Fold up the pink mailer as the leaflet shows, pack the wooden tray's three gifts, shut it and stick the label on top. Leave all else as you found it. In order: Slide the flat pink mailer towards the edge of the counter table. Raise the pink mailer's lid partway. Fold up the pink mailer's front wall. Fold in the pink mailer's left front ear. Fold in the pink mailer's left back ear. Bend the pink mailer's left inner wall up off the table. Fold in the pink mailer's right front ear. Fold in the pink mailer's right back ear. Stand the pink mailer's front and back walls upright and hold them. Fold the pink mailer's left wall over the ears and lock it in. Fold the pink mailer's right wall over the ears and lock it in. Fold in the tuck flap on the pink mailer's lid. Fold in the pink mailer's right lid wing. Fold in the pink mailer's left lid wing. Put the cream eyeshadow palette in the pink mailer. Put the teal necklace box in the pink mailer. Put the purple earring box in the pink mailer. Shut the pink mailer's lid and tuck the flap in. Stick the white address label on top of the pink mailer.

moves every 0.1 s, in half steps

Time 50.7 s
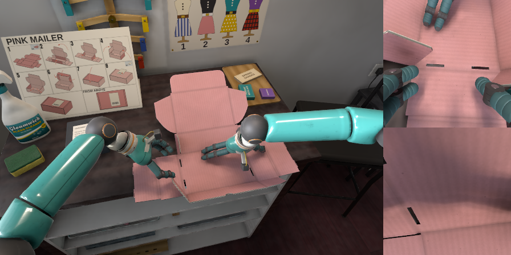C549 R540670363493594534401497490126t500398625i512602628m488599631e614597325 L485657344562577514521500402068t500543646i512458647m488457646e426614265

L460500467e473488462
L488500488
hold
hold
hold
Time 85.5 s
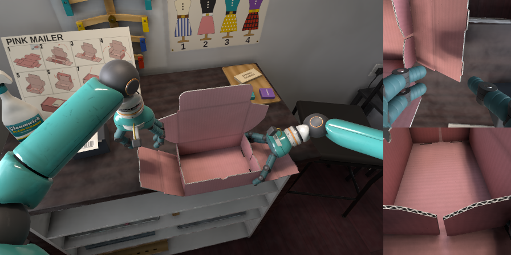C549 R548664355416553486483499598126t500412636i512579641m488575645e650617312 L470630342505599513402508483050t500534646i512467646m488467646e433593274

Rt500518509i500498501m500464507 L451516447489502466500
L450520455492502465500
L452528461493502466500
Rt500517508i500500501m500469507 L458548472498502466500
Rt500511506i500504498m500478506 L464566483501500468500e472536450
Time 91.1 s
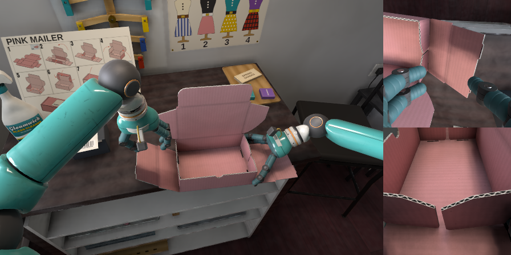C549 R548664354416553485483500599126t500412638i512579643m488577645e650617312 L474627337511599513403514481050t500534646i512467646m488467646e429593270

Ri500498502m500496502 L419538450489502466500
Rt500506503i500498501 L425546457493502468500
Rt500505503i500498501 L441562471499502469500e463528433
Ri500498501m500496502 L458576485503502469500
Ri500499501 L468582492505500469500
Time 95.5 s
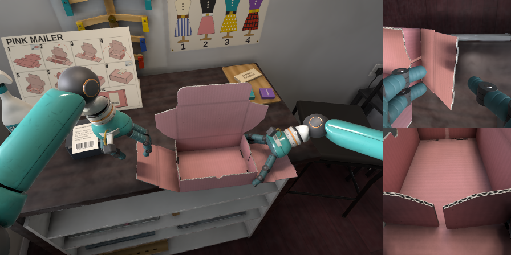C549 R548664354416553485483501598126t500412638i512583642m488578645e650617312 L468632338524597503404524487050t500534646i512467646m488467646e427596267

L601496530497500516500
L605498530499500517500
L603500529499500517500
L598508531498500514500
L593520533498500514500e582490557
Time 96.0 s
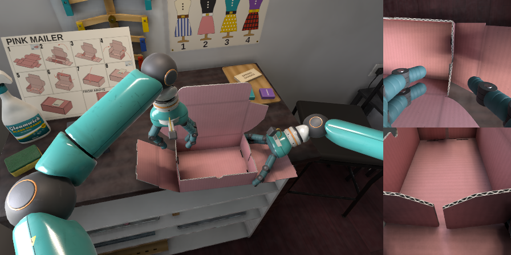C549 R548664354416553485483501598126t500412638i512583642m488578645e650617312 L496632346509600501401509487050t500534646i512467646m488467646e446594286

L585540534499500513500
L575556534500500511500
L556566527499500506500
L536572518500502504500
L518578508
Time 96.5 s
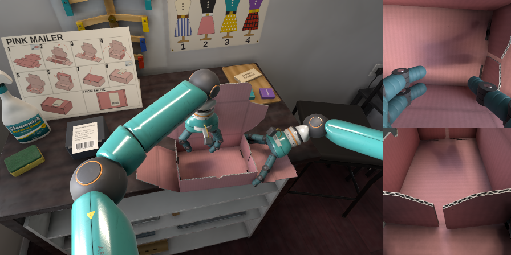C549 R548664354416553485483501598126t500412638i512583642m488578645e650617312 L511649353500600500401500487050t500534646i512467646m488467646e464599296

L507578503
L504568502
L504558502
L502546501
L500534500
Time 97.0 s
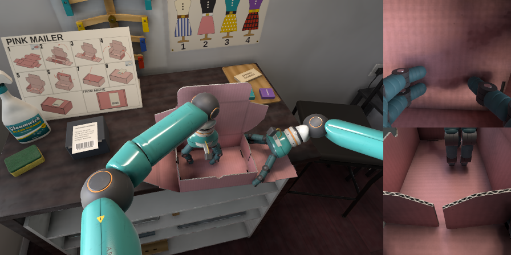C549 R548664354416553485483501598126t500412638i512583642m488578645e650617312 L512665354500600500401500487050t500534646i512467646m488467646e465608296

L500518500
hold
hold
hold
R496502500500502500500 L497520501e498502499
R494502499 L497524501m500499501
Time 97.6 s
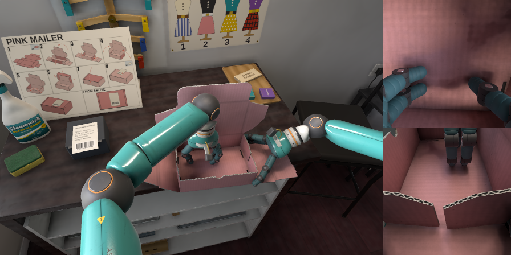C549 R548664354416553485483500599126t500412638i512583642m488579645e650617312 L513665354500600500401500487050t500535645i512468646m488468646e465608296

R490502498500504500500 Li500499501
R485500495498506499500t500505503
R481500494498506499500i500496502
R480498495500506500500t500506504i500494503m500493503 Lt500498500
R482498496t500507504i500492503m500492503 Li500498502m500497502
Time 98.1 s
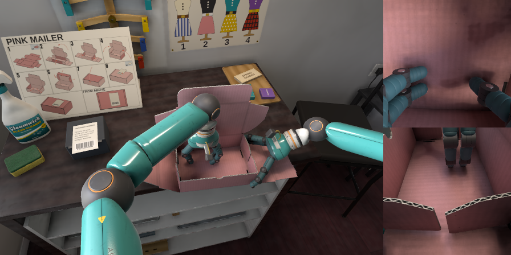C549 R547665354416553490488500599126t500411637i512585641m488581644e651617312 L513665354500600501401500487050t500536645i512468646m488468646e465608296

Rt500508505i500490505m500490504 Li500497502
Rm500491504 Lt500497501
Rt500509505i500489505m500488505 Lt500496501
Rt500510505i500486506m500487505 Li500496501m500496501
Ri500487505m500489504 Lt500496500i500495501m500495501
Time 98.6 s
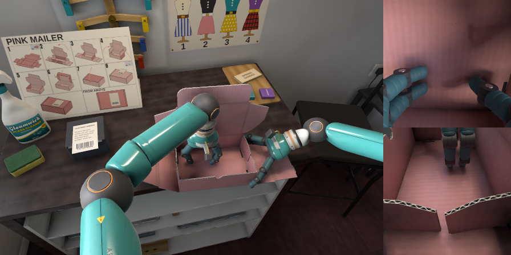C549 R547664354416553490489500599126t500412638i512582642m488579644e651617312 L512665354500600501401501488050t500535646i512468647m488468647e465607296

Ri500489505m500488505 Lt500496500
Rt500510506i500487506m500486505 Lt500496500m500495501
R489500495t500513507i500483507m500483506
R493502497i500481507 Lt500496500i500495501m500495501
R493504497i500482507m500486506 L500520500
R495504496t500512506i500486506m500488505 L500514500t500496500m500495501
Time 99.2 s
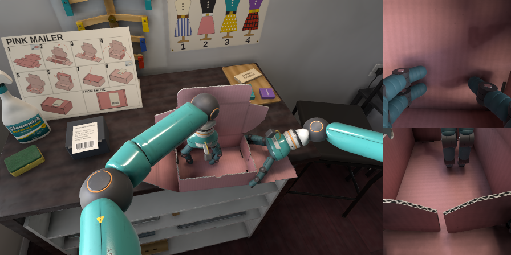C549 R547664354416553490489500599126t500412637i512579643m488578645e651617311 L512665354500600500401500488050t500534646i512467647m488467647e465607296

Rt500511506i500488505m500489504 L499494497
Ri500490505m500490504 L500470496
Rt500510505i500491504m500491503 L498438495t500501500i500499500m500499500
Rt500509505i500492503m500492503 L496418489i500503499m500503499
Ri500493503m500493503 L487416485t500503500
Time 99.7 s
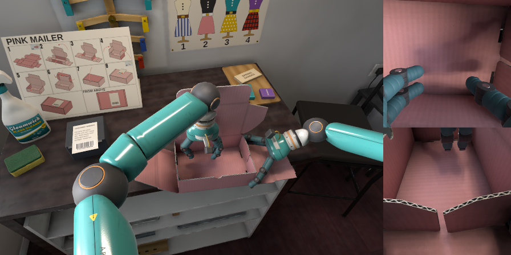C549 R546664353416553490488500599126t500411637i512580643m488578645e651617311 L512653352500600500401501487051t500532646i512464647m488464647e463602296

Rm500491504 L475418482499500497500
Ri500492504m500490504 L455424478499500493500
L438430472500500489500m500501500e436468467
Ri500492504m500493503 L423448472501500487500e427478458
Ri500493503 L416468473499500487500e426494451
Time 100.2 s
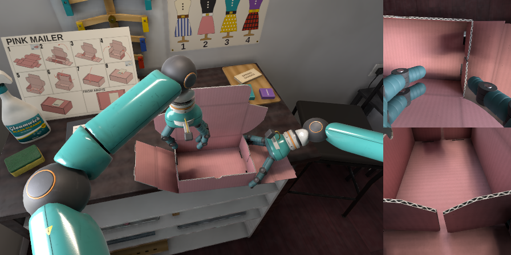C549 R546664353416553490488500599126t500411637i512580643m488578645e651617311 L498633346508600502401508487050t500534646i512466647m488466647e449593288

Rt500509505i500494503 L407490473500500485500e424508444
Rt500508505m500494503 L399502476501500483500e425514438
Ri500495503 L396508477501500483500e430514436
Rm500494502 L397510475501500483500
Rt500507504i500496502m500494502 L401510477501500483500
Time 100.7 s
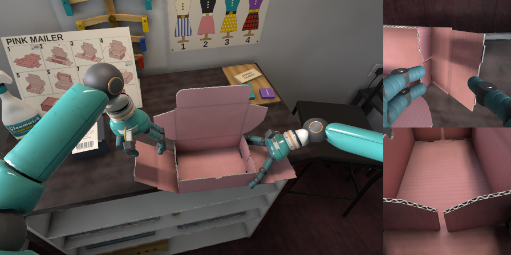C549 R546664353416553490488500599126t500411637i512582642m488579645e651617311 L471632338523597503404523488050t500534646i512466647m488467647e429596271

Ri500496502m500495502 L402516478501500483500
Ri500497501 L424538483501500478500
L446562489503500473500
Rt500506503 L460576495504500471500
Rt500506504i500496502 L469580497503498469500
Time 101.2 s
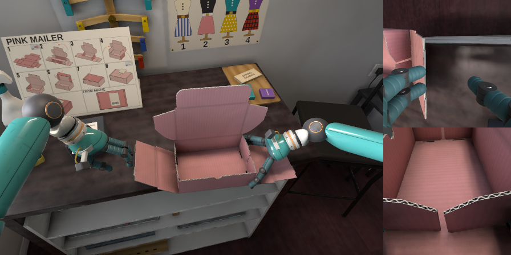C549 R546665353416553489488500599126t500411637i512582642m488579644e651617312 L453644334545589506411545489050t500534646i512466647m488467647e420605258

Rt500507504i500494503m500492503 L482566496497492472500e494538484
Rt500508505i500492504m500490504 L494546495491484481500
Rt500508504m500492503 L504528495484478486500
Ri500494503m500494503 L511516496480474486500
Rt500507504i500496502 L513510495479474488500
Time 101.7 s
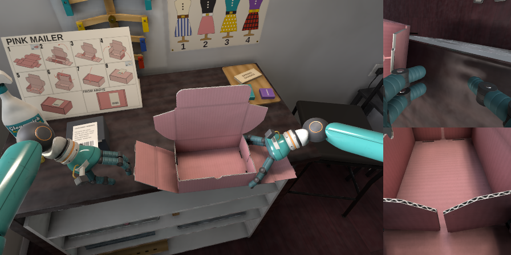C549 R546664353416553490488500599126t500411637i512581642m488578644e651617312 L452655333560580507425559471050t500534646i512466647m488467647e419612255

Rt500508504i500495502m500493503 L511508494480474491500
Ri500493503m500491504 L511510494478472490500
Ri500494503m500493503 L511510494479472488500
Ri500493503m500491503 L513510495479474488500
Rt500509505i500490504m500489504 L511508494481474489500
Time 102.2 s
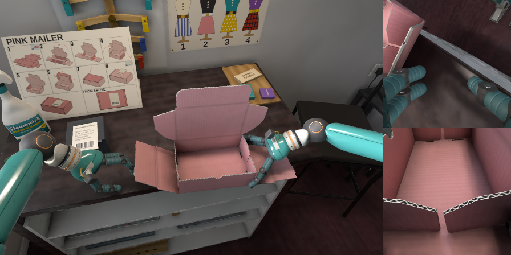C549 R546665353416553490488500599126t500412637i512581642m488579645e651617311 L455657331567574508443557441050t500534646i512466647m488467647e418614252

Rt500510506i500489505 L508506497487484494500
Rt500511506i500487505m500488504
Rm500487505
Ri500489505m500490504 L500500500500500500500
Rt500510506i500492504m500491504 L503498499
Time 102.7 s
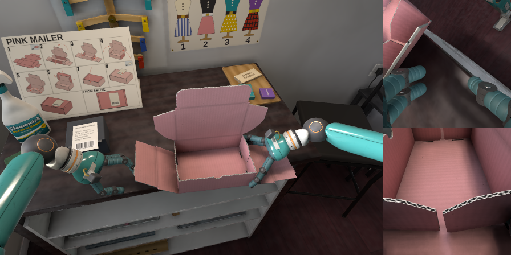C549 R546664353416553490488500599126t500411637i512579643m488577645e651617312 L456658331568573508449555434050t500534646i512466647m488467647e418614251

Rm500492504 L514478498
Ri500492503m500493503 L529456498502500501500
Rt500509505i500494503m500494502 L539448502507506503500e499472502
Rt500508505i500496502m500495502 L541454507514516508500
Rt500507504i500498501 L543462511517522510500
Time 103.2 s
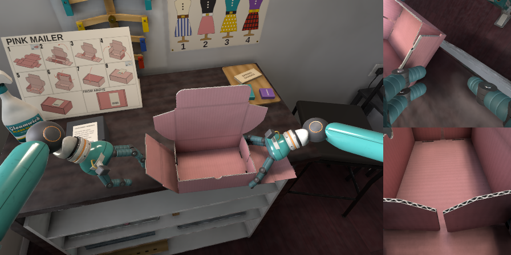C549 R546664353416553490488500599126t500411637i512581643m488578645e651617311 L465646331565575509442557443050t500534646i512467646m488467647e418609252

Ri500498501 L544470514519526511500
Ri500498501m500495502 L540474514521526512500
Ri500498501 L538480513521528512500
L538484513519528511500
L536484512519526511500
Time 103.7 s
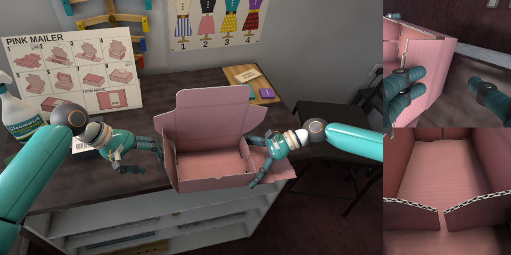C549 R546665353416553489488500599126t500411637i512582642m488579644e651617311 L476640335559581507424558471050t500534646i512467646m488467647e422607259

Ri500496502 L523490508512516508500
Rt500507504i500495503m500494503 L509498504
hold
L499500502500500500500
Ri500496502 L502500501
Ri500497501m500495502 L526500505506510507500
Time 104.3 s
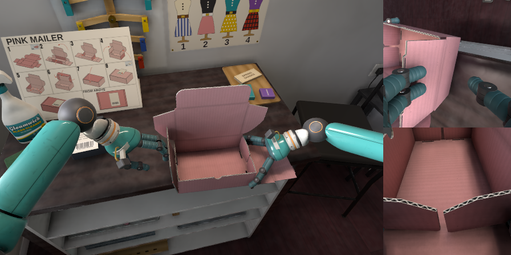C549 R546665353416553490488500599126t500411637i512582642m488579645e651617311 L479639336557582508421557477050t500534646i512467646m488467647e423607262

Rt500506503 L552502511512518512500
Ri500498501 L560512512509516515500e524496535
Ri500497501 L553526509502506514500i500500501e522496534
Rt500507504i500494503m500492503 L543540506497502521500
Rt500509505i500490504m500490504 L535546505497500527500
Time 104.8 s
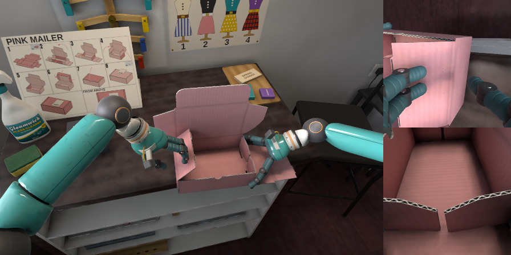C549 R546665353416553490488500599126t500412637i512582642m488579644e651617312 L492645338545589506412546488049t500534646i512467647m488467646e429606271

Rt500510506i500488506m500488505 L523530504498500519500
Ri500487506m500488505 L508512501499500508500
Ri500489505 Li500498500
Rt500510505i500492503m500492503
Rt500507504i500495502m500494502
Rt500503502i500498501m500498501 L500504500i500498500
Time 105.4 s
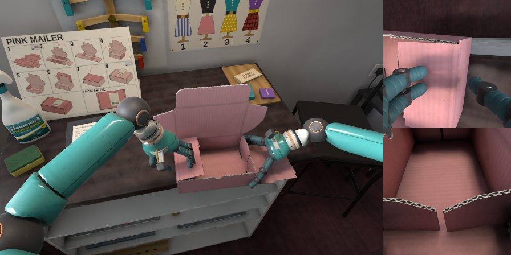C549 R546665353416553490488500599126t500411637i512580643m488578645e651617311 L494648338537593505408538488049t500534646i512468647m488467646e432606274

Rt500499500i500501500m500501500 L502506501499500502500
Rt500498499i500501500m500501500 L508520501500500511500
L517534501498500519500i500498501
L515538500497500525500
Rt500501500 L508534501496500529500i500500501
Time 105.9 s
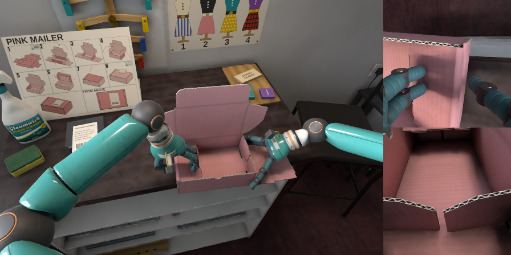C549 R546665353416553490488500599126t500408636i512583642m488580644e651617311 L497654338526596504404526487050t500534646i512466647m488467646e436606278

Rm500499500 L504522502495500520500i500501500
Ri500498501 L500508500499500508500
Li500502499
Ri500497501 L497502501
hold
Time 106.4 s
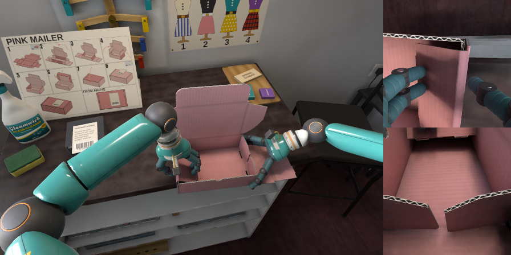C549 R546665353416553490488500599126t500408635i512583642m488580644e651617311 L497656338517598503402518487050t500534646i512467647m488467646e438606281

Rt500502501 Lm500501501
Rt500506503m500495502 Lt500496500m500500501
Rt500513507i500492503m500488504 L497508501499500508500t500495500i500499500
Rt500522511i500484507m500480507 L496514500498500514500t500495500m500499500
Rt500529512i500476508m500472508 L494516499496500518500t500494499
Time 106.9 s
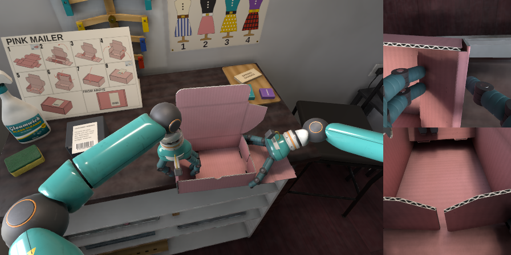C549 R546665353416553490488500599126t500413637i512579643m488578645e651617311 L496658338511599502401511487046t500529646i512466646m488466647e440605282

L494518499498500519500t500494499
L494518499498500519500t500495500
Ri500481506m500474507 L494516499498500519500t500496500
Rt500521509i500485506m500478507 L496512500499500513500t500496500
Rt500518508i500488505m500481506 L496508500499500506500t500495500
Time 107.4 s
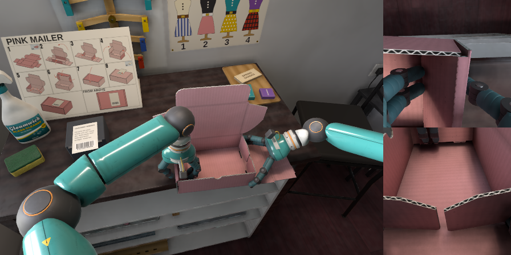C549 R547665353416553490488500599126t500413638i512578643m488577645e651617311 L494662338496600500401496487040t500522645i512465646m488465647e444605285

Rt500515507i500490504m500483505 L496504498498500504500
Rt500519508i500486505m500479506 L498502499t500496500
Rt500520509i500485506m500478507 L498502499501500498500t500496500
Rt500521509i500484506m500476507 L497500501500500496500t500496500
Rt500523509i500483506m500475507 L497500501500500491500t500496500
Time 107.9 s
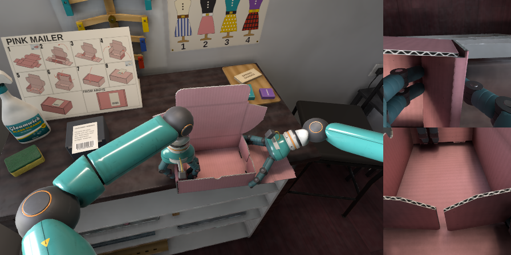C549 R546665353416553490488500599126t500412637i512578643m488577645e651617311 L494662338498600500401498487034t500517645i512465646m488465647e444605285

L496498500501500487500t500496500
Rt500525510i500481506m500474507 L496498500502500486500t500493497i500507499m500507498
Rm500473507 L498496499503500484500t500484492i500516497m500516496
L498496499503500484500t500477487i500523495m500524494
Rt500520509i500486506m500478507 L498496499503500484500i500519495m500519495
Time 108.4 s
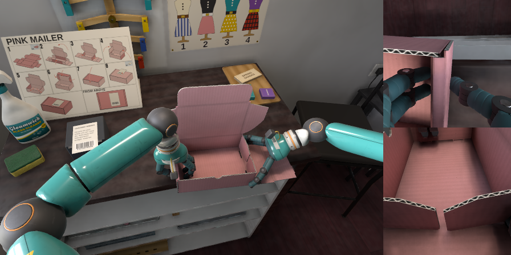C549 R547665353416553490488500599126t500412637i512577643m488576645e651617311 L493661338511599502402511486014t500508642i512477645m488477644e439607281

Rt500515507i500491504m500483506 L499496502503500484500t500479490i500515496m500515497
Rt500511506i500494503m500487505 L504496502502500486500t500482492i500512497m500511498
Ri500492504m500486505 L505496502500500489500m500512497
Rt500518508i500486505m500480506 Lt500483492i500512497m500512497
Rt500520509i500485506m500479506 Lt500483492i500511497m500511497
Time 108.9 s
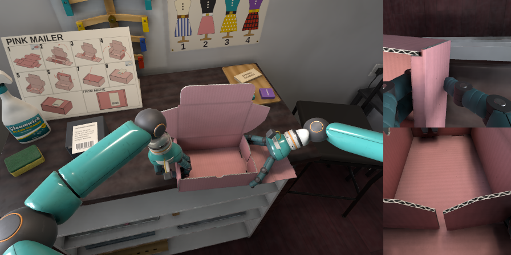C549 R547665354416553490488500599126t500412637i512578643m488576645e651617311 L492661338520598502403520486004t500503641i512482644m488482644e435609277

Li500511496
Rt500524510i500482506m500475507 Lt500482490
Rt500525510i500481506 Li500512495
Rt500520509i500485505m500480506
Rt500507504i500495502m500492503 L510500502502502501500t500483490m500512495e505492504
Rt500499500i500502500m500501500 L510500502499502506500
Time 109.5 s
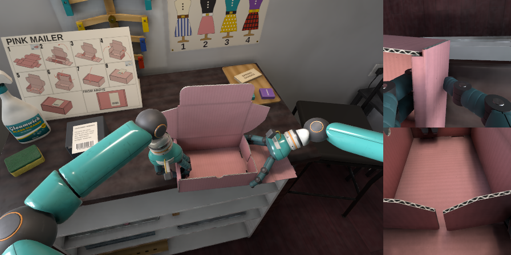C549 R547665354416553490488500599126t500411637i512578643m488576645e651617311 L492661338518598503403519487003t500502642i512482645m488482645e435608277

R503500497t500498499i500503499m500502499 L510500502499500508500
R513496499t500497497i500503498m500503498 L510502502500500509500
R528488502t500497497i500503498m500504498 L505502502500500511500
R542482504t500489490i500515491m500519487e525480487 L504502502500500511500t500482490i500515494m500515495
R551480503t500491492i500516490 L503502499498500510500
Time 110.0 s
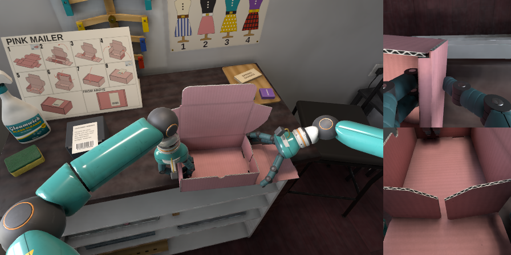C549 R555662354416553490488500599126t500403630i512588638m488587639e655615309 L493662338509600502401510487003t500502642i512481645m488481645e439606281

R549482504t500496496i500513492 L501502498498500510500
R531488503
R511496500t500502502
Ri500501499 L500502500
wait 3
R500500500
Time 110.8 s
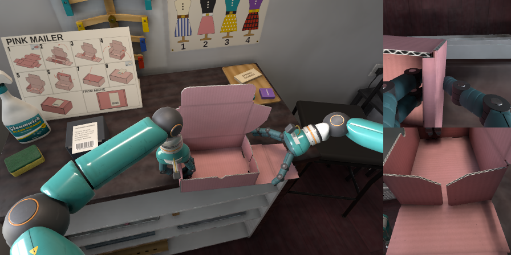C549 R560660354416553490488500599126t500402629i512597632m488596632e659613307 L493662338506600501401506486003t500502643i512481645m488481645e440606282

R501498498
hold
R501500498 L500500500499500502500
hold
hold
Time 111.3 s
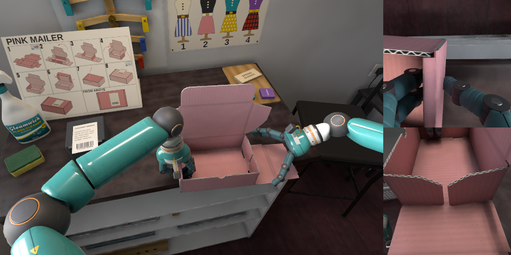C549 R560659354416553490488500599126t500402629i512597632m488596632e659612306 L493662338505600501401505486003t500502643i512481645m488481645e440606282

R509488491504498500500t500506506i500493505m500493505
R517476481510494498500t500512509i500487508m500487508
R523470478512490499500t500512509i500488508m500488508 L500500500
R521470477512490499500t500514509i500491506m500491506
R518472480511490496500t500511507i500488507m500488507 L500502500
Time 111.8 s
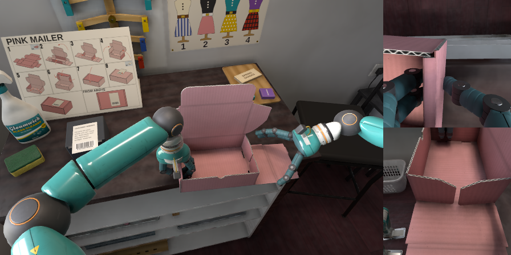C549 R565653349417555489482492598126t500414639i512585640m488585640e664608303 L493662338505600501401505486003t500502643i512481645m488481645e440606282

R510470483512488497500t500510507i500488507m500488507
R494466489517484497500t500509504i500488505m500488505
R477464496521482496500t500509503i500489503m500489503
R462462502524480496500t500508501i500490501m500489501e477480522
R454460505526478496500i500487500m500487500e467480529
